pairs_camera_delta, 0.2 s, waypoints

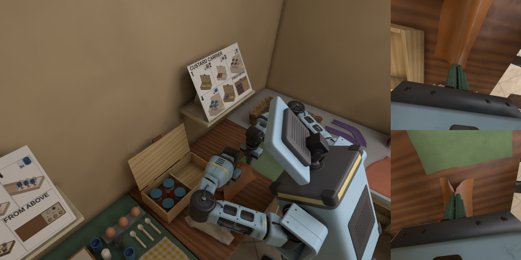R 302 180 1396, 0 76 65, 75 43 -51, 2. L 166 275 1283, 0 76 65, 75 43 -50, 2. Base. Camera 1141, 0 -76 -65

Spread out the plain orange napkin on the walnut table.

R: position x=-10 y=-16 z=-2 rotation rx=+0.1 ry=+0.0 rz=+0.0 grip=-2 | L: position x=-10 y=-16 z=-2 rotation rx=+0.5 ry=-0.3 rz=+0.3 grip=-2 | base forward=+0 left=+0 turn_left=+0.0
